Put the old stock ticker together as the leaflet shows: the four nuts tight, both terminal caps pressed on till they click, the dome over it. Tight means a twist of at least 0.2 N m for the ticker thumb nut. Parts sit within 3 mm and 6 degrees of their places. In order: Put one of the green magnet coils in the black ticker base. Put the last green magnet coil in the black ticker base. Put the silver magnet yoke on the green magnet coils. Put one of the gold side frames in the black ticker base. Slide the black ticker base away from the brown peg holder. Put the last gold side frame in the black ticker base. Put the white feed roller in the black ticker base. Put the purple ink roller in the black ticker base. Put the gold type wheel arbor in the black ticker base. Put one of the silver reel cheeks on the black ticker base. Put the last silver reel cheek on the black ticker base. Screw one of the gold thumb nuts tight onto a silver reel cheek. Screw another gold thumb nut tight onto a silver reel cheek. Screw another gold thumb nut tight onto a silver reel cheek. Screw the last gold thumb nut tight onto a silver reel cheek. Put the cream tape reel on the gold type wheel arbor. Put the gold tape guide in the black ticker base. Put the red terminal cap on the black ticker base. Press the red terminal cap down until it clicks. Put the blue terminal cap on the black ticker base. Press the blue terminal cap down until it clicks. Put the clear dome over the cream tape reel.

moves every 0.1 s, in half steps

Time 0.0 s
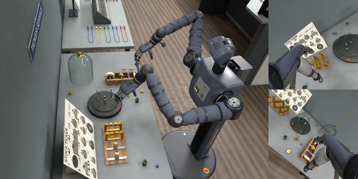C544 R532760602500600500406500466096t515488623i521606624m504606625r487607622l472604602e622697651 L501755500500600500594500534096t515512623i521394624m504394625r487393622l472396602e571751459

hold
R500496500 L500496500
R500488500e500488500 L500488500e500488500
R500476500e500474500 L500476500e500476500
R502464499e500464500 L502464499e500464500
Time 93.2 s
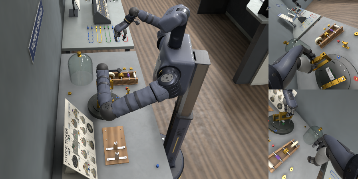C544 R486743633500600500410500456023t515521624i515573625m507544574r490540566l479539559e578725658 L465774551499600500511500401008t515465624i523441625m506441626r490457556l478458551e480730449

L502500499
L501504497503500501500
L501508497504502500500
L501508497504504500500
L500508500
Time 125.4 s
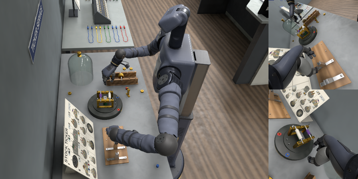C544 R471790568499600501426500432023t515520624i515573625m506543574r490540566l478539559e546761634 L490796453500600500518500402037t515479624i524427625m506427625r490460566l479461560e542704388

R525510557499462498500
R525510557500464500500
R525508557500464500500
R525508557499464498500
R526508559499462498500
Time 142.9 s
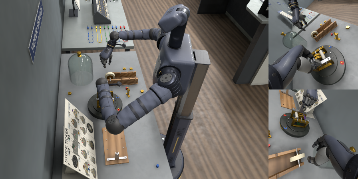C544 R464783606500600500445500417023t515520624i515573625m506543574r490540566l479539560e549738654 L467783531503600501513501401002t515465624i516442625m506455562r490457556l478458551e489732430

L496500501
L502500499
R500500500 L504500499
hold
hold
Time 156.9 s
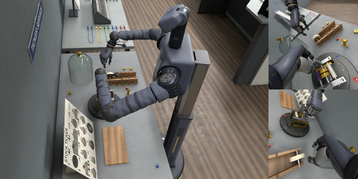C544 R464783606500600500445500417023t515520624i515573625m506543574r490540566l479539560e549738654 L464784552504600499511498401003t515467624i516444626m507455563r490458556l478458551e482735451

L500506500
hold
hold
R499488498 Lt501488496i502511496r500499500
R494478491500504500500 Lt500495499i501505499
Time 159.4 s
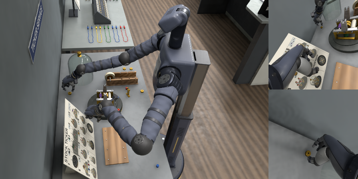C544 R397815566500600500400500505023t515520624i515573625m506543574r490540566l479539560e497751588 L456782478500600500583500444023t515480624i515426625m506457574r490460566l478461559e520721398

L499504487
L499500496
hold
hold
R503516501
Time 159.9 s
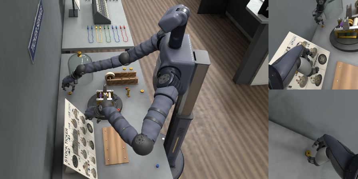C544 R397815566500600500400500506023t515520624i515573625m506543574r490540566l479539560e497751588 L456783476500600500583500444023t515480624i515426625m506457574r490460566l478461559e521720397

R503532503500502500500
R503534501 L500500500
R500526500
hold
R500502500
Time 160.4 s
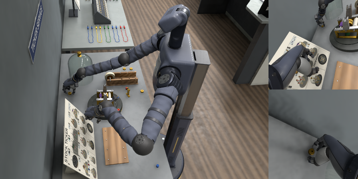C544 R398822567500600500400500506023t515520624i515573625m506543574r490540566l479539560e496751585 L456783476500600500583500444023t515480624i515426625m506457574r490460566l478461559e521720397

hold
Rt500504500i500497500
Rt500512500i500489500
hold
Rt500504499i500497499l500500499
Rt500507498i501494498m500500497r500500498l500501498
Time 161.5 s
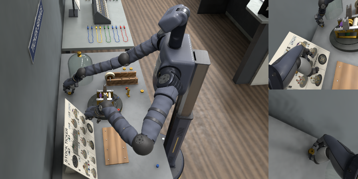C544 R398822567500600500400500506009t515530624i516565625m507544569r490540562l479540556e496751585 L456783476500600500583500444023t515480624i515426625m506457574r490460566l478461559e521720397

Rm500500497r500500497l500500498
hold
Rm500500497r500501497l500501498
L500498500t500496500i500504500
Rm500500497l500501498 L501486502t500495500i500505500
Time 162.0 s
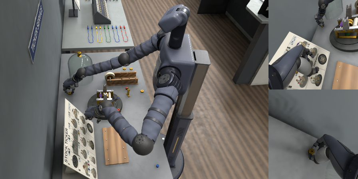C544 R398822567500600500400500506009t515530624i515565625m507544565r490541558l478541553e496751585 L456782476500600500583500444022t515479624i515427625m506457574r490460566l478461559e521720397

L502474510500502500500
Rm500501498r499501499l500501499 L506476532500514500500t500496499i500504499
L512484556500526500500t500499500i500501500e468506517
L514486572500532500500t500497499i500504499r500500499e458508523
L513486576500536500500t501493499i501508499m500500497r500500497l501499498
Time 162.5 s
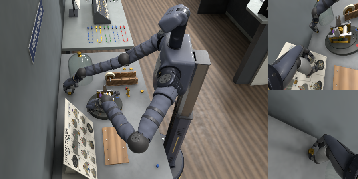C544 R398822567500600500400500506010t516530624i515565625m507545563r490542556l478542551e496751585 L458777487500600500573500431015t515474624i515432625m506457574r490460566l478461559e514721401

L514486578500536500500t500501500i500499500m500499500r499500500l501500500
L516486578500536500500t500498500i500501500
L516484578500536500500t499504501i499496501m500500502r500500502l500500501
L515484576502534499500t500503501
L513486576502534499500
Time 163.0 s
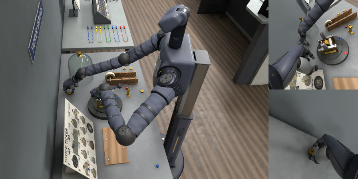C544 R398822567500600500400500506010t516530624i515565625m507545562r490542556l478542551e496750585 L462773509500600500545500411014t515473624i515433625m506457574r490460566l479461559e501725412

L516486578500536500500i500499500
L516484578500536500500
L515490574500534500500
L510512558501526502500e467506548
L507536538500518500500
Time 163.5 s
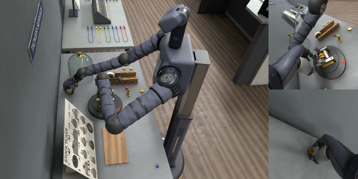C544 R398822567500600500400500506010t516530624i515565625m507545562r490542556l478542551e496751585 L466772528500600500515500401015t515475625i515432625m506457574r490460566l479461559e488727428

L504548516
L501552504
L500544500503500501500
L500532500
L502518499
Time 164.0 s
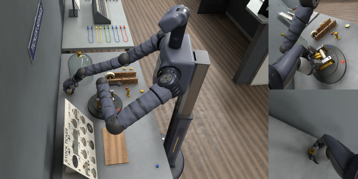C544 R398822567500600500400500506010t516530624i515565625m507545562r490542556l478542551e496751585 L466784531500600500511500401015t515475625i515432625m506457574r490460566l479461559e489732430

hold
hold
Lt500495500i500504500
Lt500494500
Lt500494500i500505500
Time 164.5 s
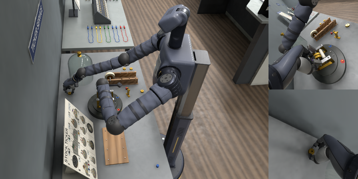C544 R398822567500600500400500506010t516530624i515565625m507545562r490542556l478542551e496751585 L467784531500600500511500401009t515470625i515435625m506457574r490460566l479461559e490733430

Lt500495500i500505500
Lt500495500i500505500
Lt500495500i501505500
Lt500495500i501505500
Lt500496499i500503499
L500500500t501491497i501508497m500500498r500500498l500500498
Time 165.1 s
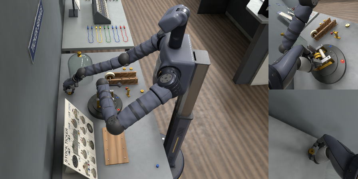C544 R398822567500600500400500506010t516530624i515565625m507545562r490542556l478542551e496751585 L467784531500600500511500401002t515466625i516440626m506457574r490460566l479461559e490733430

Lt501486495i502513495m500500497r500500497
Lm500500497r500500497l501500497
Lt501486495i502514495m500500497r500500497
Lm500500497r500500497l501499498
Lm500500497r500500497l501500498
Lm500500497r500500497l500500498
hold
Lm500500497r500499497l500500498
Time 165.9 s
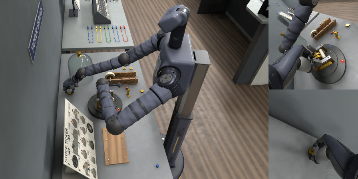C544 R398822567500600500400500506010t516530624i515565625m507545562r490542556l478542551e496751585 L467784531500600500511500401001t515464624i516441625m507456567r490460559l479460554e490733430

hold
L500496500498500501500m500500497l500499498
hold
L500496500496500501500m500499498r499499499
L500498500494500500500
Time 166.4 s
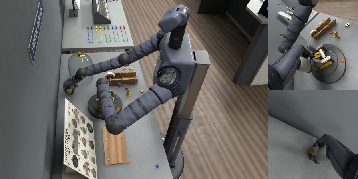C544 R398822567500600500400500506010t516530624i515565625m507545562r490542556l478542551e496751585 L466784530499600499511499401001t515464624i516441625m507456564r490459557l478459552e489732431

Lr500499499l500499499
L501500502
L502502499
L502504499r499498499
hold
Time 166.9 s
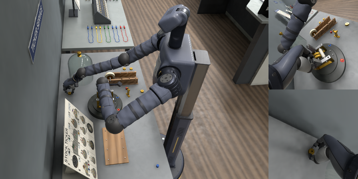C544 R398822567500600500400500506010t516530624i515565625m507545562r490542556l478542551e496751585 L467785531499600497511497401001t515464624i516440625m507455563r490458556l478458551e489732431

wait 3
Lt500493498i501507498
Lt500501500i500501500
Lt500502500i500499500
Lt500503500i500497500
Lt500503500i499496500
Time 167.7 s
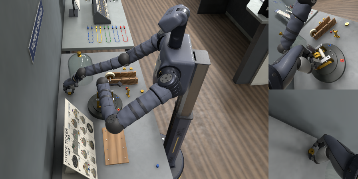C544 R398822567500600500400500506010t516530624i515565625m507545562r490542556l478542551e496751585 L467785531499600497511497401006t515467624i515438626m507455563r489457555l478458551e489732431

Lt500506500i499494500m500500502r500501502l500501501
Li500496500m500499504r501504504l501503503
Li500498500m500500505r500501505l501502505
Lm499501507r500501503
Li500501500r500499505l500500502
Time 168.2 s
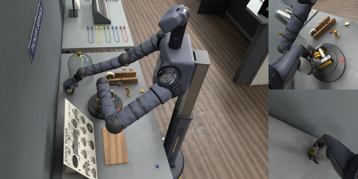C544 R398822567500600500400500506010t516530624i515565625m507545562r490542556l478542551e496751585 L467785531499600497511497401013t515472624i515433626m506456570r490459561l478461556e489732431

L500492500m500501504l500500502
L500478500m500500502
L501460497t500502500i500499500m500500502r500500502l501500502
L501444493m500500502
L503452471t500502500r500501501l500500502
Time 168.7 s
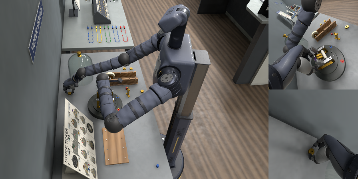C544 R398822567500600500400500506010t516530624i515565625m507545562r490542556l478542551e496751585 L467775529499600497511497401015t515474624i515432626m506457574r490459565l479461558e488729430

L506486435502498499500r500501501l500500502
L512516411502496499500
L513526404e561486422
L514526406502498499500e563480427
L513528409502498499500
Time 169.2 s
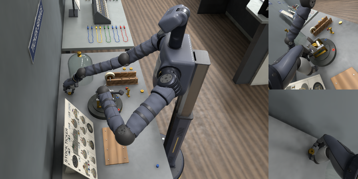C544 R398822566500600500400500506010t516530624i515565625m507545562r490542556l478542551e496751585 L470779505499600499514499401015t515475624i515432626m506457574r490460566l479461560e501725411

L510528408502496499500
Rt499510497r500501499 L512526407
L512526411500498500500
L509524421500498500500
L506518439
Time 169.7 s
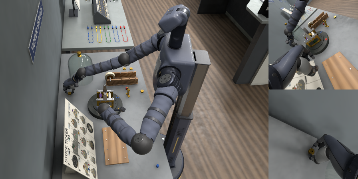C544 R398822567500600500400500506010t515530624i515565625m507545562r490543556l478542551e496751585 L472786481499600500516500401015t515475624i515432626m506457574r490460566l479461560e519719397

L506510461499498498500
L503506480
L501504491500500500500
hold
hold
hold
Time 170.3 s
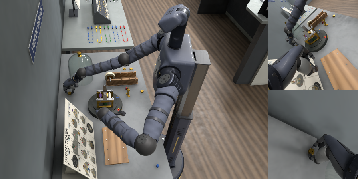C544 R398822567500600500400500506010t514530624i515565625m507545562r490543556l478542551e496751585 L473788477500600500517500401015t515475624i515432626m506457574r490460566l479461560e523717395

R500484500t501509498
R502464499500498500500
R506442498500494500500
R516432496500490500500
R529444493500480500500
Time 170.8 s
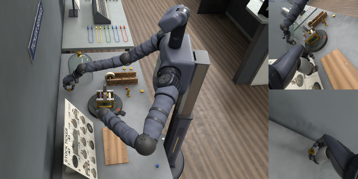C544 R399811566499600500400499502010t515529624i515565625m507545562r490543556l478542551e500754591 L473788477500600500517500401015t515475624i515432626m506457574r490460566l479461560e523717395

R542468487499470498500
R548478485499464498500
R548480485499464498500
R548480485499464498500e522506543
R546480486500464500500
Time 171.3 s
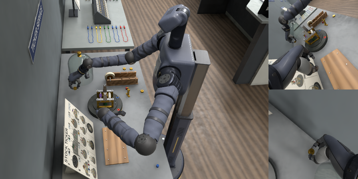C544 R411803562500600500404500471010t515529624i515565625m507545562r490543556l478542551e507758602 L473788477500600500517500401015t515475624i515432626m506457574r490460566l479461560e523717395

R549480487500464500500
R548478485499464498500
R548478485499464498500
R546480486499464498500
R546480486499464498500t502510497
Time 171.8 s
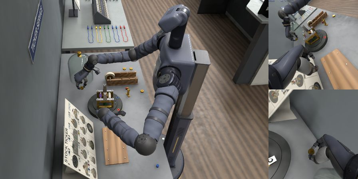C544 R424797558500600500419500441010t515529624i515565625m507545562r490543556l478542551e512759611 L473788477500600500517500401015t515475624i515432626m506457574r490460566l479461560e523717395

R546478486499464498500
R546480486499464498500
R546480486500464500500
R548478485500464500500
R548478485499464498500
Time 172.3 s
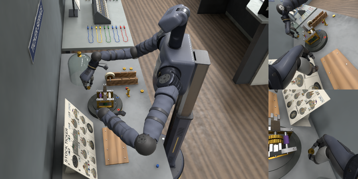C544 R437791554499600500444500417010t516530624i515565625m507545562r490543556l478542551e514757617 L473788477500600500517500401015t515475624i515432626m506457574r490460566l479461560e523717395

R546478486499466498500
R544480487499466498500t499509498
R544480487499466498500
R542482485499468498500
R530496490500476500500
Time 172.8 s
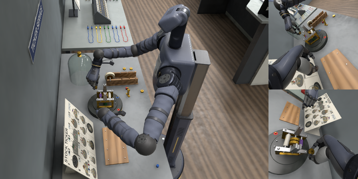C544 R450786550500600500474500403010t515530624i515565625m507545562r490543556l478542551e514756620 L473788477500600500517500401015t515475624i515432626m506457574r490460566l479461560e523717395

R517512495500486500500
R508512499
hold
R500500500
hold
hold
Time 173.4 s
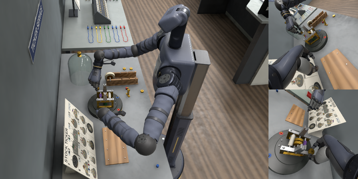C544 R452788549500600500480500402010t515530624i515565625m507545562r490543556l478542551e515756620 L473788477500600500517500401015t515475624i515432626m506457574r490460566l479461560e523717395

R500502500499500503500
R501506502499500507500
R501510502499500507500
R503512501
R502510499
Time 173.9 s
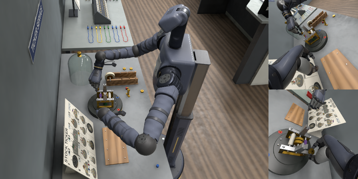C544 R452789549496600499480498402010t515530624i515564625m507545562r490543556l478542551e517757621 L473788477500600500517500401015t515475624i515432626m506457574r490460566l479461560e523717395

R500514500
R500516500
R503514501
hold
Rt501511497i501491497
hold
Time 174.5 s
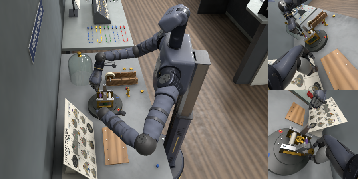C544 R452792549496600499480498402010t515529624i515564625m507545562r490543556l478542551e518758621 L473788477500600500517500401015t515475624i515432626m506457574r490460566l479461560e523717395

R500500500501500497500t501506498i501495498
R500498500502500495500t500501500i500499500
R500496504501500493500t500499500i500501500
R503496518t500497500i500502500
R496498523
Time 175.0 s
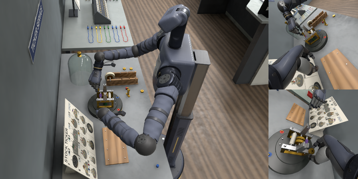C544 R453791551500600500480500402014t515528624i515569626m507545562r490543556l478542551e517757621 L473788477500600500517500401015t515475624i515432626m506457574r490460566l479461560e523717395

R474500506
R468500485
R496500467i501495499
R530500468i500499500m500499505r500500503l501498503
R549500493i500501500m500499506r500499504l500499503
